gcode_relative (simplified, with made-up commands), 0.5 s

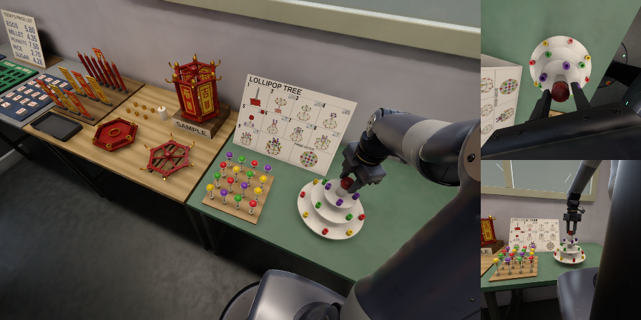R 449 44 204, -1 0 -100, -82 -57 0, 41. Base. Camera 8 185 757, 55 26 -80, 42 -91 0

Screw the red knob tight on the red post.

G91 G1 X0.1 Y-0.1 Z0.0 A-0.1 B0.0 C64.6 S40.8
